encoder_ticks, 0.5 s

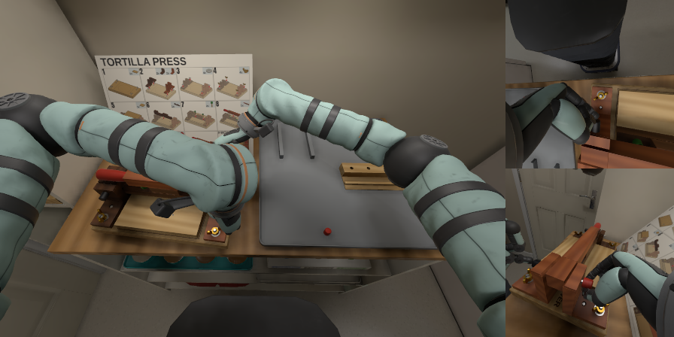R joints 79 27 -61 76 136 -80 8, 441 76 106, -53 9 -84, 17 99 0, 0, tips 6 30 102, 14 49 104, 6 38 53. L joints 90 39 -73 134 121 -120 17, 331 84 116, 57 47 -68, 45 51 73, 0, tips 17 -37 68, 15 -41 105, 5 -37 62. Torso joints 237. Base. Camera 144 1 505, 61 1 -79, 1 -100 0
2943,2354,1353,2912,3600,1137,2139,0,6,30,102,14,49,104,6,38,53,3068,2497,1223,3570,3424,682,2242,0,17,-37,68,15,-41,105,5,-37,62,237,0,0,2048

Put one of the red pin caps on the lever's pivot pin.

2945,2355,1353,2912,3601,1136,2139,18,13,18,105,13,60,106,5,37,62,3069,2497,1223,3571,3425,682,2242,0,17,-37,68,15,-40,105,5,-37,62,237,0,0,2048
